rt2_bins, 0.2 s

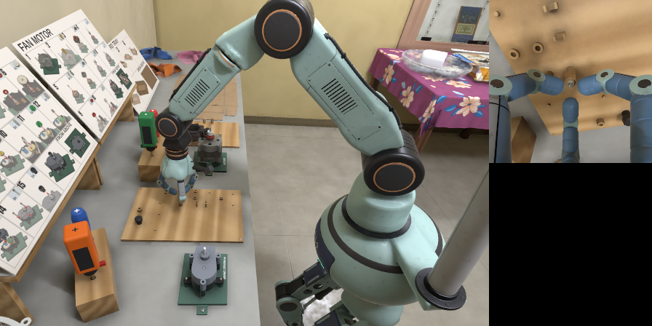R 468 -141 42, 0 0 -100, 70 71 0, 18, tips 0 -17 132, 15 9 132, -15 9 132. Base. Camera 357 527 671, -9 -80 -60, -100 5 8

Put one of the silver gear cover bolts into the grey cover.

0 128 129 122 128 128 128 223 128 128 128 128 128 128 128 128 128 128 128 128
